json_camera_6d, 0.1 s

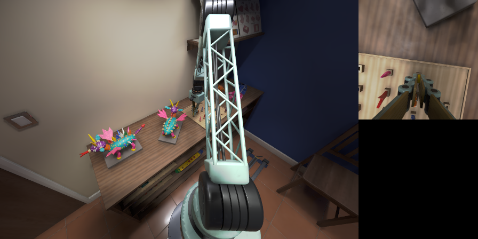R 151 -65 1183, 0 71 70, -65 -53 54, 5. Camera 832, 0 -71 -70
{"arm": {"position": [0.151, -0.065, 1.183], "rotation": [-0.761, 0.453, -0.464, -0.649, -0.533, 0.544], "gripper": 0.005}}

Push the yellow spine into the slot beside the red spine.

{"arm": {"position": [0.149, -0.076, 1.171], "rotation": [-0.744, 0.467, -0.478, -0.668, -0.521, 0.531], "gripper": 0.000}}
